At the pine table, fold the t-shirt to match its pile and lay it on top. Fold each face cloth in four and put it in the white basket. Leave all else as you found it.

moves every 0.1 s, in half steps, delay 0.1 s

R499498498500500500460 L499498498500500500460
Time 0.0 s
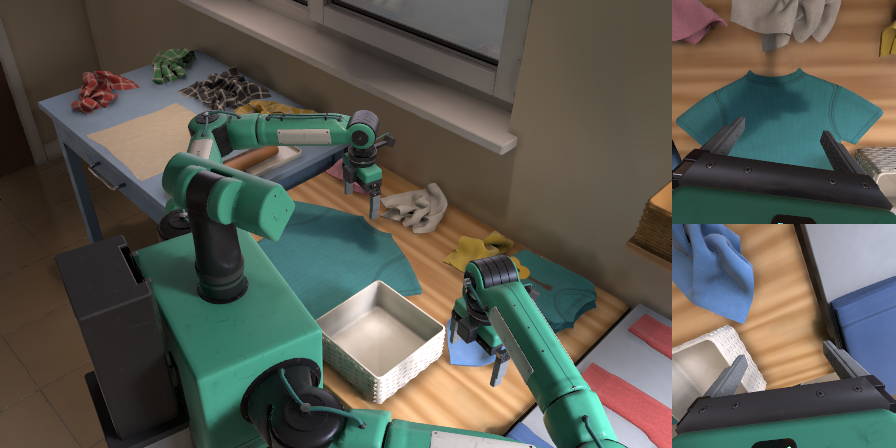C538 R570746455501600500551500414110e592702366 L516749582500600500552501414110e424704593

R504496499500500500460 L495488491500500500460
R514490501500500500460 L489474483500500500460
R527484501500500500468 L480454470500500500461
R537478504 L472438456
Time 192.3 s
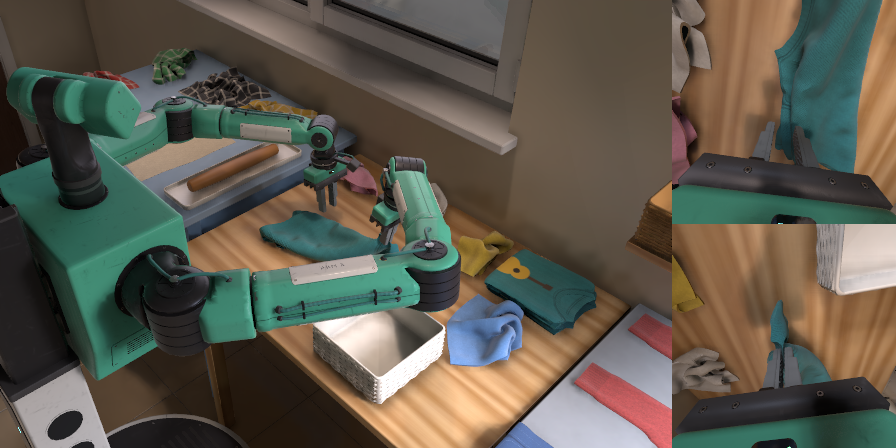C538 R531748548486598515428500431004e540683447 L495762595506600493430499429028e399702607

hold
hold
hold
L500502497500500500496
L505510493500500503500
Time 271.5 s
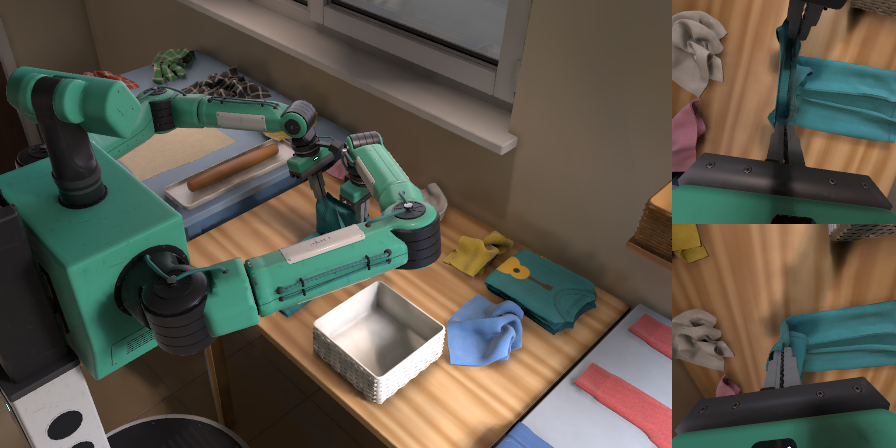C538 R517744564501599514433511427003e534678467 L490746586524597492434510426003e388699612

R464464459505500496500 L464464459505500496500
R466470461505500496500 L464470459505500496500
R466480461505500496500 L466480461505500496500
R464488459506500495500 L464490462506500495500
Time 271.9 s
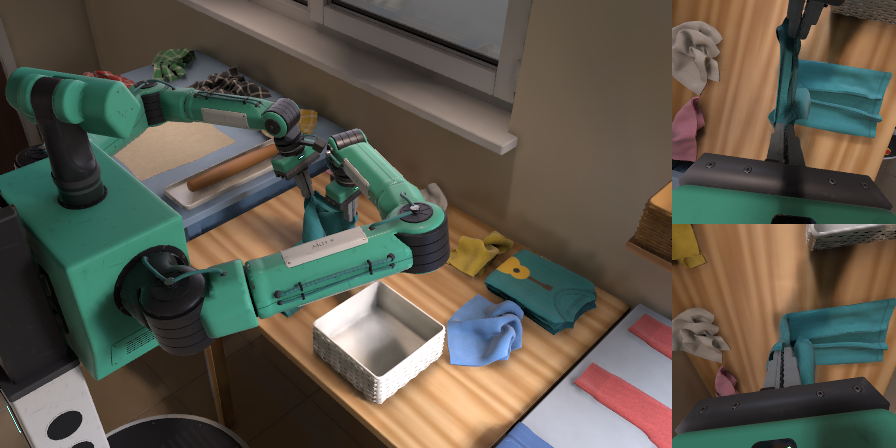C538 R509737556504598518433516427003e536673459 L483739578527596496434516426003e383695614

R464500459506500495500 L463502461506500495500
R464512459506500495500 L463512458506500495500
R463522458505498493500 L464522459506500495500
R463528458505498493500 L464530459506500495500
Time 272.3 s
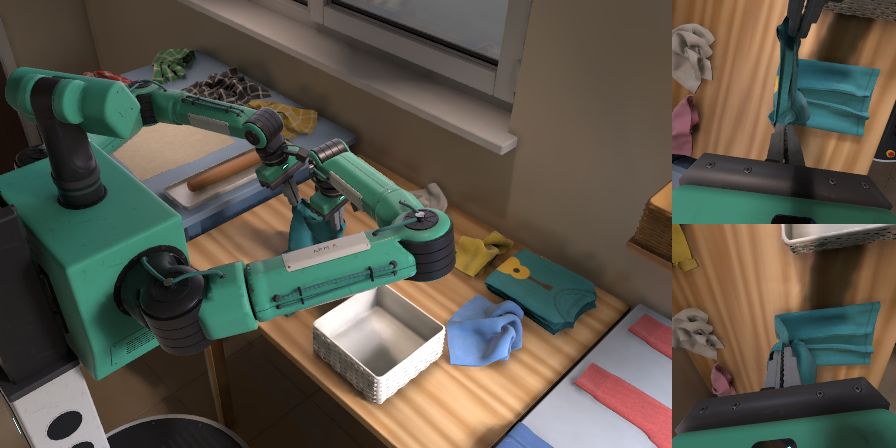C538 R502738548508597522434522428003e538672453 L476740570531595500435521427003e379695615

R464532459506500495500 L463534461506500495500
R466536461505500496500 L464534462506500495500
R467536462505500496500 L468534464506500495500
R468532464506500495500 L469534466506500495500e494516499
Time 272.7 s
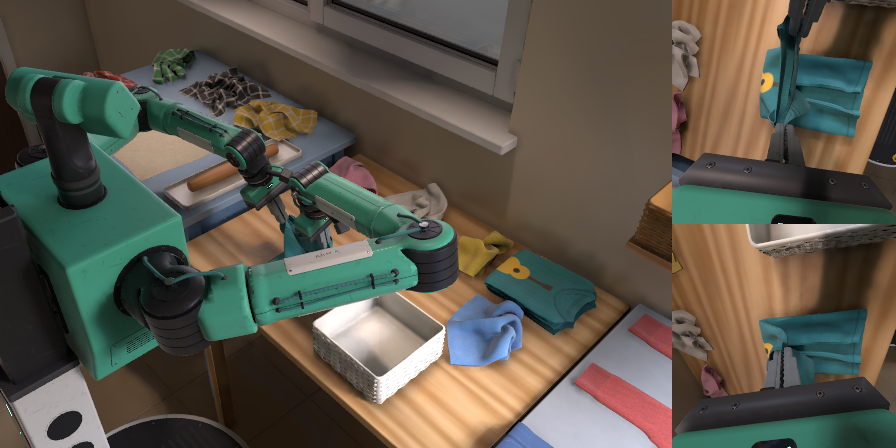C538 R495746539511596526436527428003e539675450 L468747562534594505436527428003e376699615

R469532466 L471534467505500496500
R471532467503500497500 L471534467503500497500
R472534469503500497500 L472534469503500497500
R472534469503500497500e500520503 L472536471503500497500
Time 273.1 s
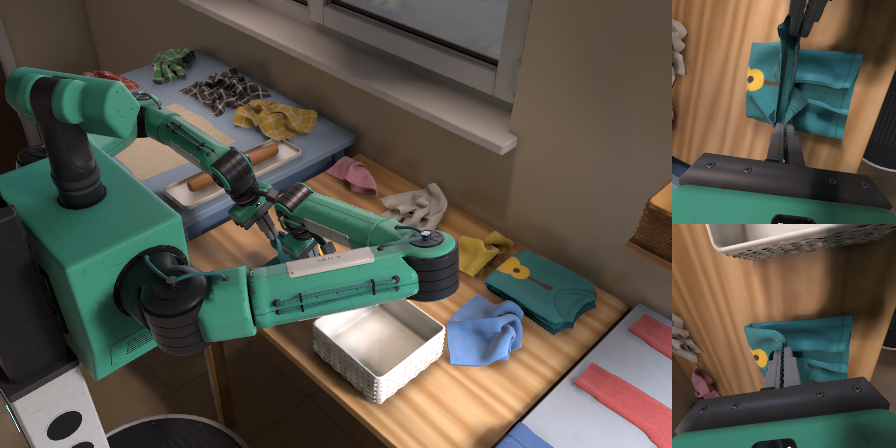C538 R489753533514595529436531430003e540679448 L463754555537593507437531429003e375703615

R473536470503500497500e498518507 L473536473503500497500
R476536473503500497500e498522507 L476536473503500497500
R477534475503500497500e501530504 L477534475503500497500
R478530476503500497500e500530503 L480532475503500497500e500514497
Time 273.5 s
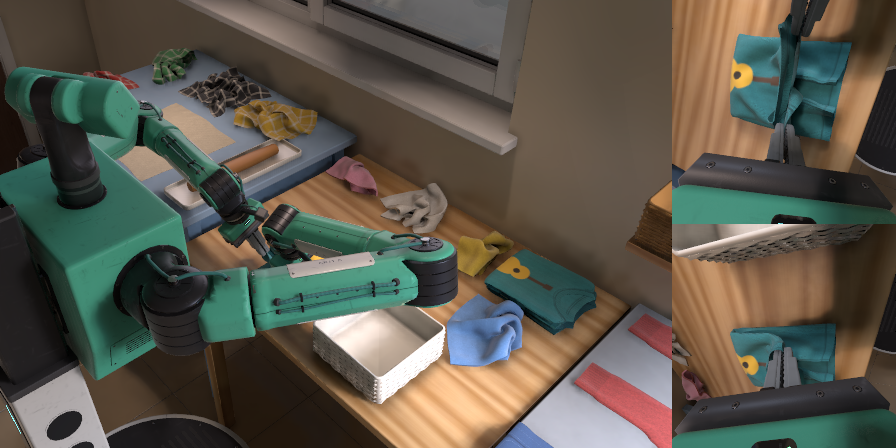C538 R484761527516594531437534430003e540683449 L457762549539592509437534430003e375709614

R480530478503500497500e498528504 L482530478503500497500e501524494
R484530480503500497500 L482530481503500497500
R486526483503500497500 L485526484
R487522484 L489522486503500497500
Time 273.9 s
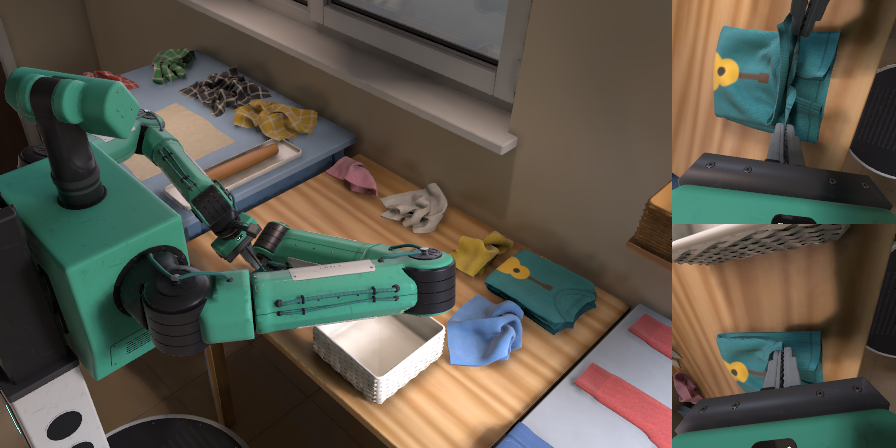C538 R480767523517593533437536431003e540689450 L454769545540591511438536430003e375714612

R490520488500500497500 L490520488
R494514492 L492514493
R496506495 L495506497
hold
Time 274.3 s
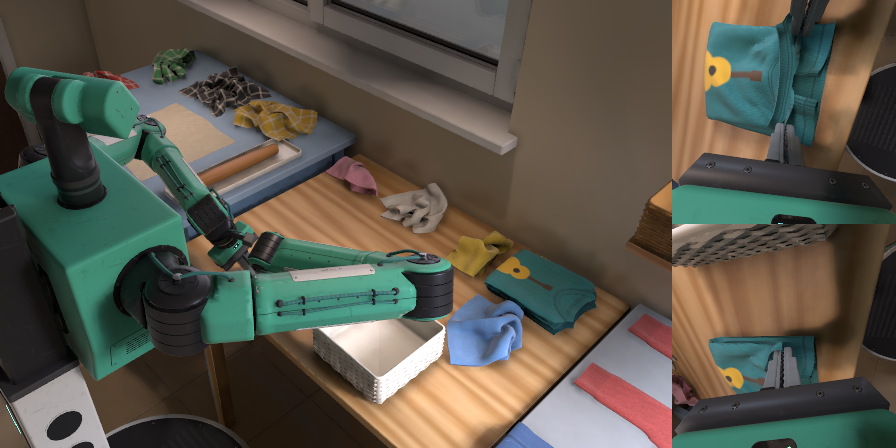C538 R478771521519592534438537431003e539693450 L452773543541590512438537431003e375718611

hold
R499498498
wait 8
R492500491 L491500492
R483500483 L485502484
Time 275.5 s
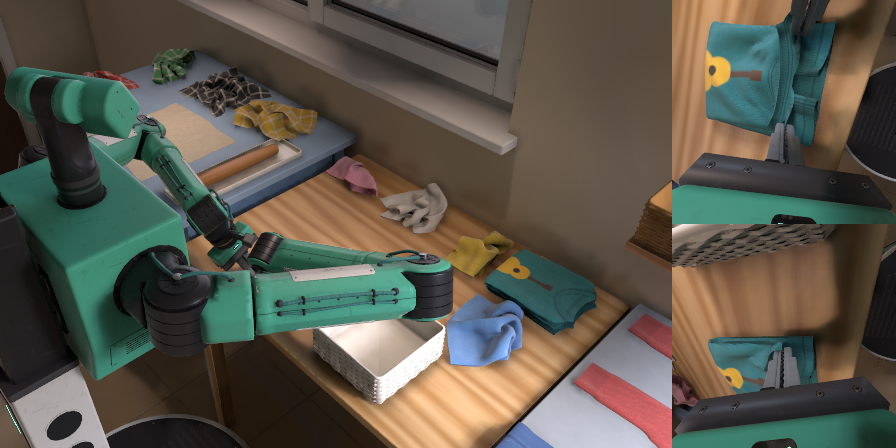C538 R478771521519592533438537431003e539693450 L452773543541590512438537431003e375718611

R480500478 L481502480
R481500480 L484500480
R489500486 L489500486
hold
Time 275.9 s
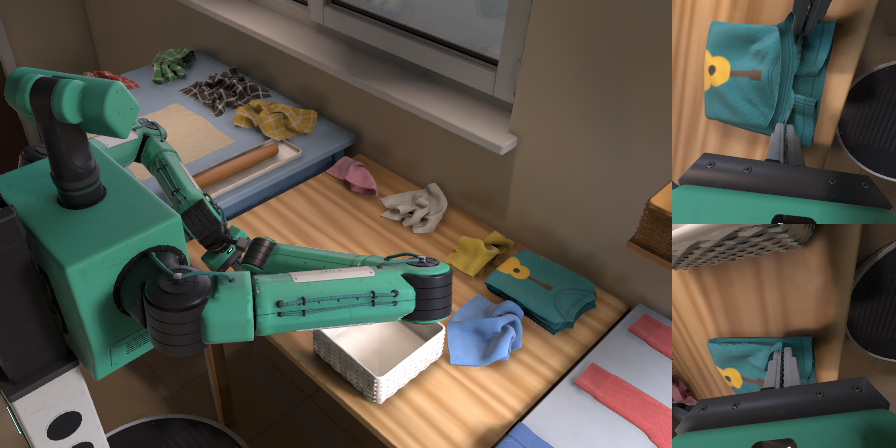C538 R475772517519592534438538431003e539695451 L449773539541590512438537431003e375720610

R499500498
hold
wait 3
R499498498500500500516 L499498498500500500515
hold
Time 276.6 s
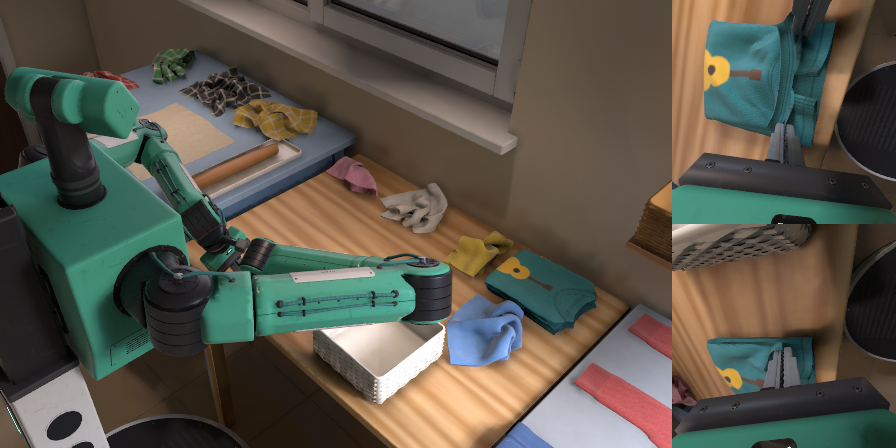C538 R475772517519592533438537431003e539696451 L448773539541590512438537431003e375720610

hold
hold
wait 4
R496498495 L496500495
R492498491e500496503 L491498492
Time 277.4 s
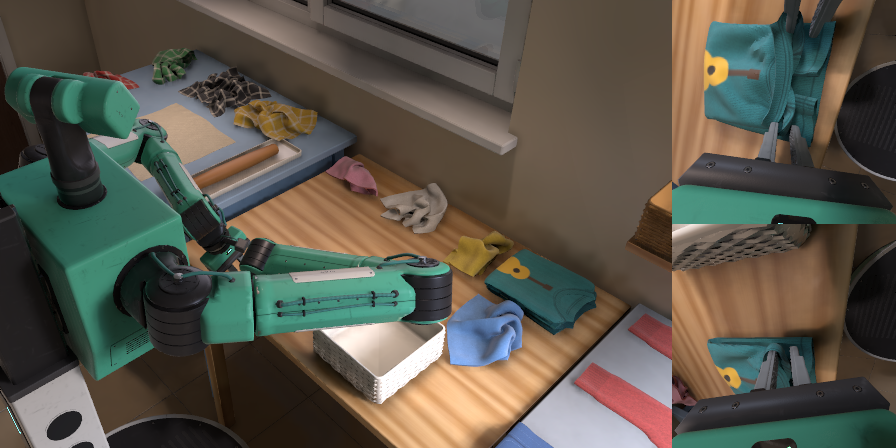C538 R474772517519592533438537431018e539696451 L448773539541590512438537431018e376720610

R487498484498500501500 L486496486498500501500
R483494483497500503500 L483494483497500503500
R482492481 L484494480
R481490480497500503500 L481492480497500503500
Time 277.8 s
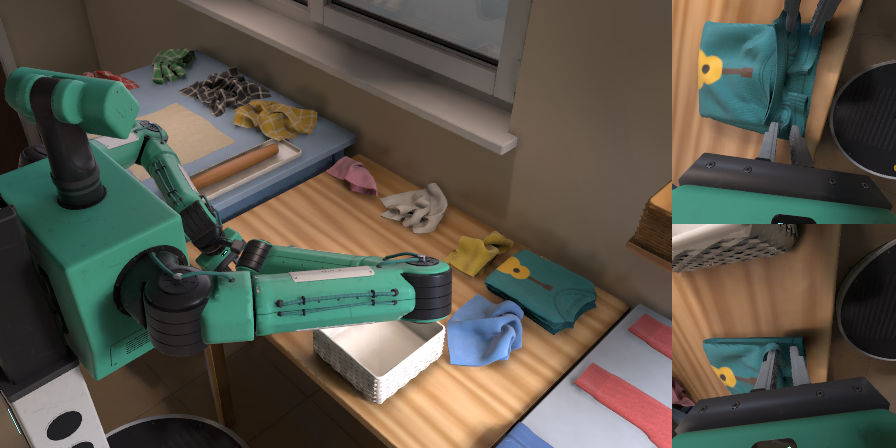C538 R472771514517593532437536431019e539695451 L446773536540591510438535430018e376721610

R480488478495500507500 L480488478494500505500
R480484478492500509500 L480484478493500508500
R484478480489500509500 L484478480492500509500
R487472484489500509500 L487472484488500510500
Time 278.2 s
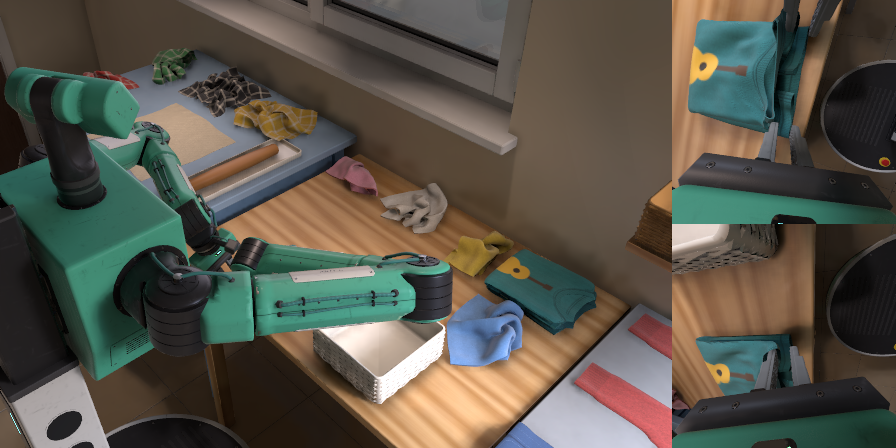C538 R468769509513595528436530429019e539695451 L442770532536593507436530429018e377722609

R494464492488500510500 L492464493486500511500e501470507
R497458497486500511500 L495458497487500513500e500466513
R499460498488500510500 L499460498489500512500e502466512
R497470500491500508500 L499470498491500508500e498478507
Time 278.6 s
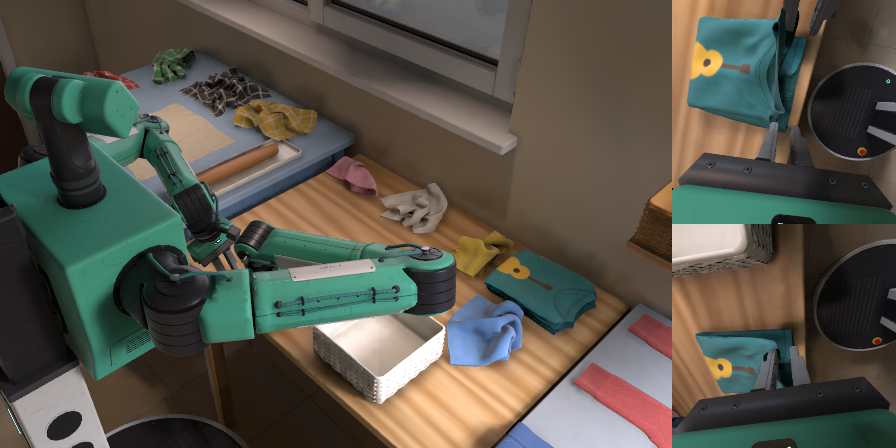C538 R467761508506598519434518427019e540689449 L440762531528596498434518427018e378717611

R497482500 L499482498495500504500
R499492498498500501500
R499498498
hold
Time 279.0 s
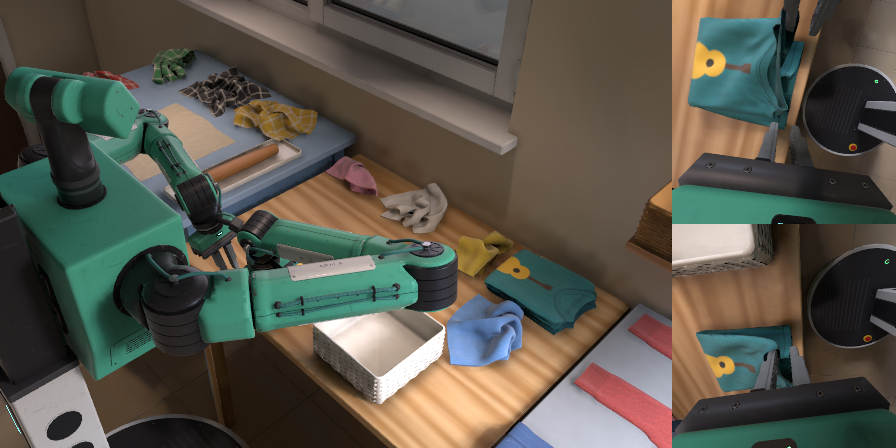C538 R467758508503599516434514427019e540685449 L440759531526596495434514426018e378713612

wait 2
R499504498503500497500
R499510498506500495500
R499518498509500492500e498510507 Le498498501
R499524498512500490500
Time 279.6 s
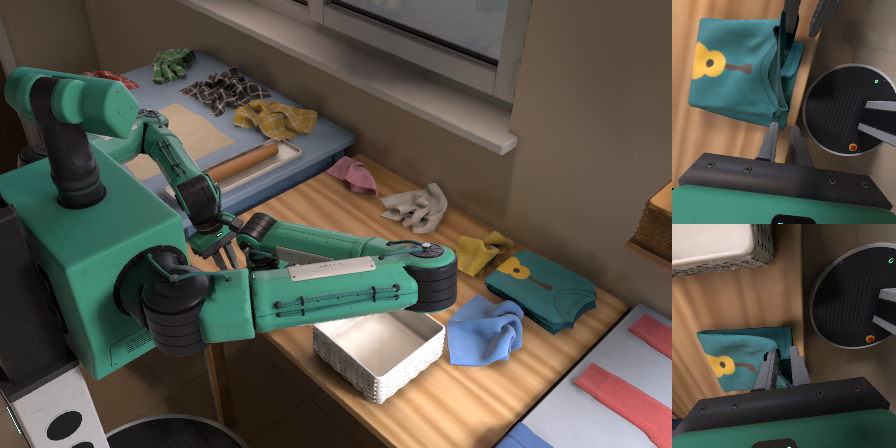C538 R467759508505598518434517427019e540686449 L441760531526596495434514426018e378714612

R499526498514500489500
R499526498514500489500
R500526500513500487500
R498526501513500487500
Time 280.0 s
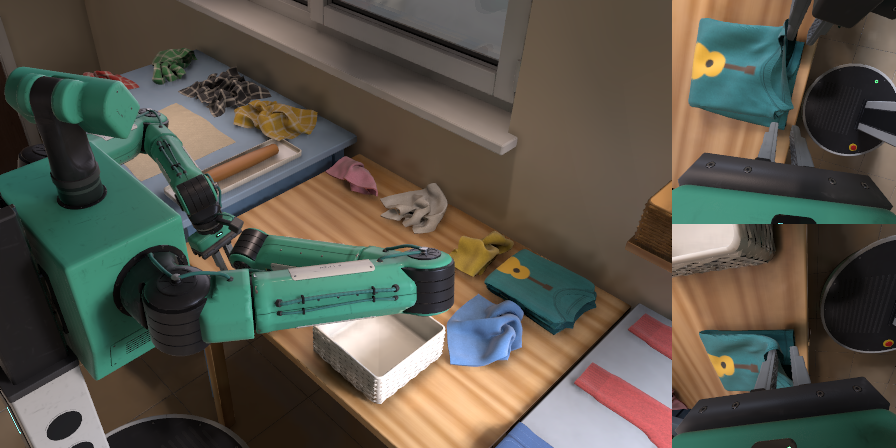C538 R467765508512595527436528429019e539691451 L441760531526596495434514426018e378713612

R498526501514500486500
R499524498514500489500e492530512
R499518498511500491500e495520509
R499512498509500492500
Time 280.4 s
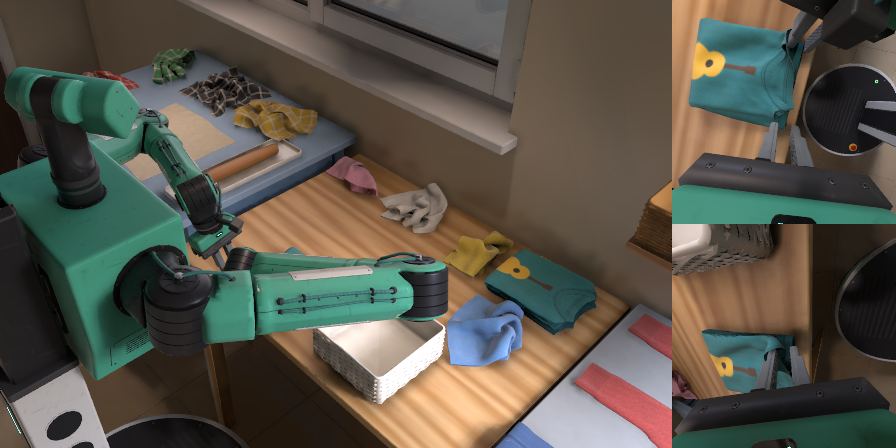C538 R467770509521591536439541432019e538698454 L441760531526596495434514426018e378713612

R497506500
hold
hold
hold
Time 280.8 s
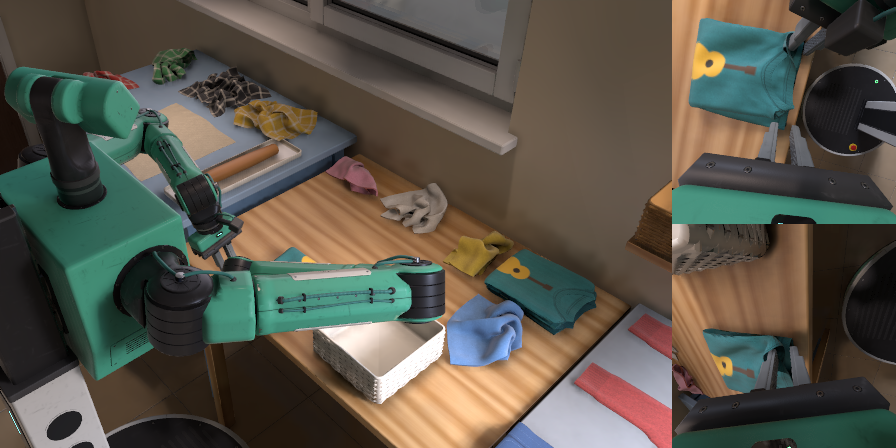C538 R467772509524589540440546434019e537700455 L441760531526596495434514426018e378713612

hold
hold
R500500497
hold
R499500498
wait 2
R496498501500500503500
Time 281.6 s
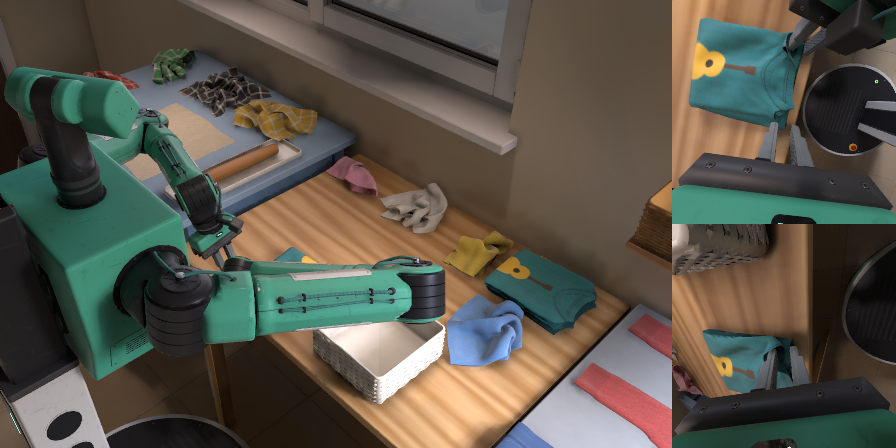C538 R467772509524589540440545434019e537700455 L441760531526596495434514426018e378713612

R491494502499498506500
R488490502498498510500
R486486501497496513500
R487482500496496514500
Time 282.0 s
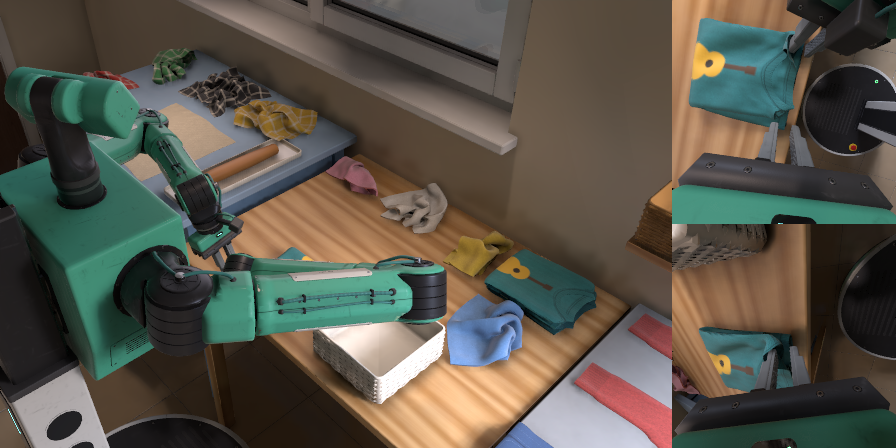C538 R465771509519590539439542433019e537700454 L441760531526596495434514426018e378713612

R489480499493498513500
R492476499489498514500
R492472499485500517500
R493468498484500518500
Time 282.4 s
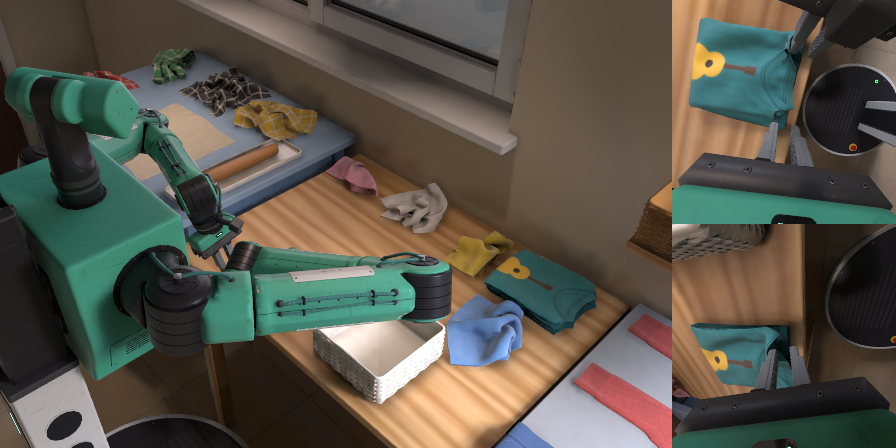C538 R463767509508594533436531429019e539695451 L441760531526596495434514426018e378713612

R496466498484500515500e506456488
R496468498487498513500
R496476498490500510500
R497486500
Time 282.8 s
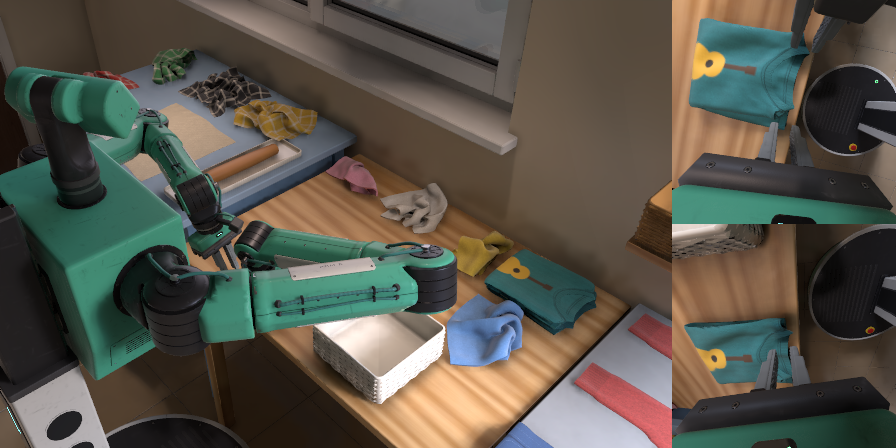C538 R463760509498597524434516427019e540687449 L441760531526596495434514426018e378713612

R500494500498500501500
hold
hold
R504500502497502500540 L507498505499502498540
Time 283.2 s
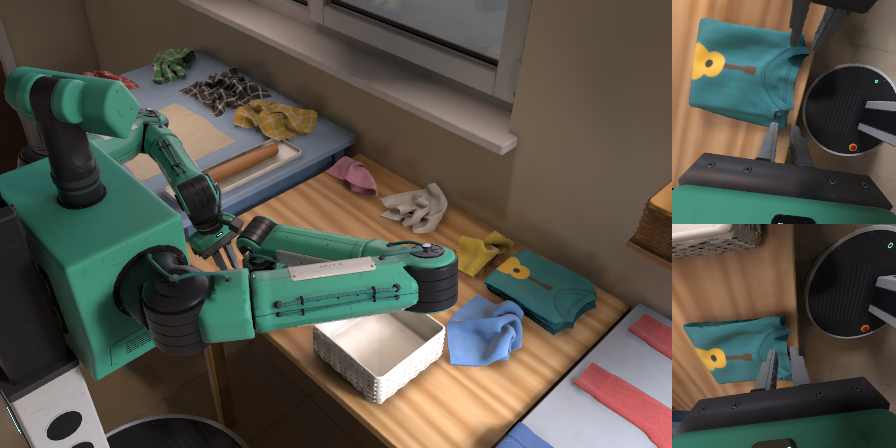C538 R463759509496597522433514427019e540686448 L441760531526596495434514426018e378713612

R509500505494504499540 L514498511496504498540
R518502509492504499538 L524498520494506499538
R522506511489506499500 L530498522493506498500
R522508511487508497500 L532498523495506497500
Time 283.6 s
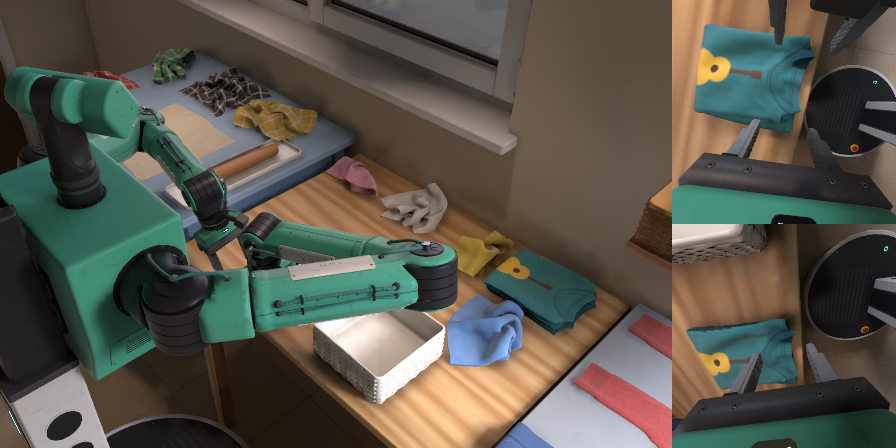C538 R465760511497598518432511428069e540685448 L444759534526596491432512428068e376713613

R519510510487508497500 L530500522493508498500
R516510510489506499500 L528500519495506497500
R513514507489504499500 L527504517495504497500
R512516506490502498500 L524512514496502495500
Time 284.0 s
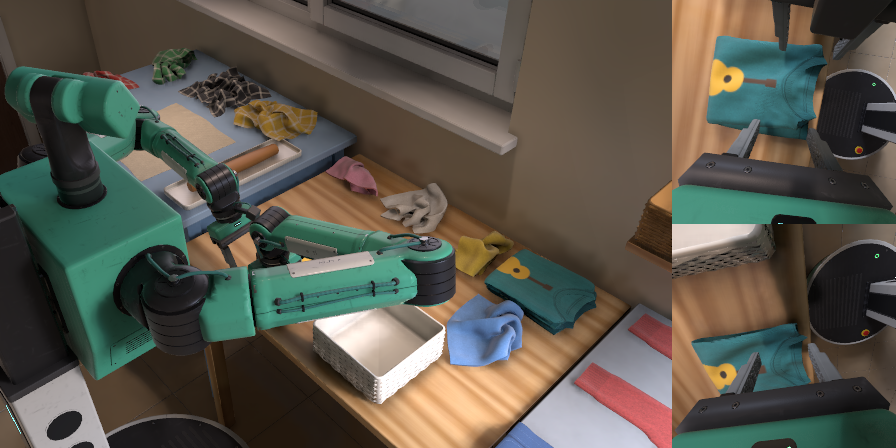C538 R470762513499600509428505431069e539685451 L451760538528595486429511431068e373712613

R511520504493500498500 L524522514496500495500
R511524504494500499500 L523530512497500497500
R510526502493500498500 L522534511497500497500
R507522502494500499500e494504515 L516532507497500497500
